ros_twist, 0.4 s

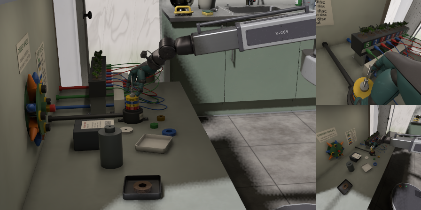R 791 -180 925, 37 23 -90, 47 -88 -3, 40, tips 15 6 122, 15 88 122, 6 35 83, -8 30 73, -18 32 65. Camera 906 1580 1486, -12 -94 -33, -99 13 -2

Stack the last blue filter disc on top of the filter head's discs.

twist: {linear: {x: -0.002, y: 0.003, z: 0.216}, angular: {x: 0.00, y: 0.00, z: 0.00}}
gripper: {position: 0.040}
thumb: {thumb_x: 0.000, thumb_y: 0.000, thumb_z: 0.000}
index: {index_x: 0.000, index_y: 0.000, index_z: 0.000}
middle: {middle_x: 0.000, middle_y: -0.001, middle_z: 0.003}
ring: {ring_x: 0.000, ring_y: 0.003, ring_z: 0.012}
little: {little_x: 0.000, little_y: 0.001, little_z: 0.013}
